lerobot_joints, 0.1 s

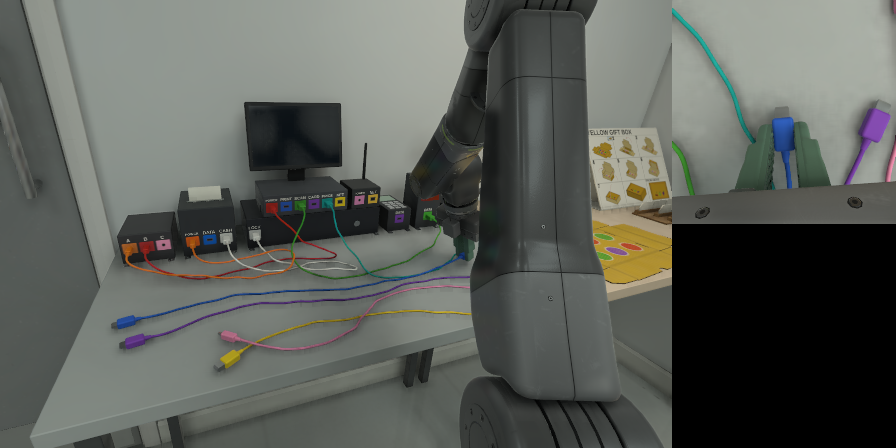R joints 19 38 91 -25 44 75, 522 -290 829, 7 -33 -94, -98 -22 0, 15. Torso joints 330. Base. Camera -60 241 1195, 87 -31 -39, -32 -95 3
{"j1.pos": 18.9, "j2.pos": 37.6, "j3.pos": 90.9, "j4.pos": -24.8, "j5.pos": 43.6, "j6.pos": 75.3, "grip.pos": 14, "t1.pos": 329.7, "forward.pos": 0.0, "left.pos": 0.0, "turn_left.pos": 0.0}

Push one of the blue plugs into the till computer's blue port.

{"j1.pos": 16.9, "j2.pos": 33.7, "j3.pos": 89.8, "j4.pos": -22.2, "j5.pos": 46.9, "j6.pos": 68.3, "grip.pos": 0, "t1.pos": 329.7, "forward.pos": 0.2, "left.pos": 0.0, "turn_left.pos": 0.0}
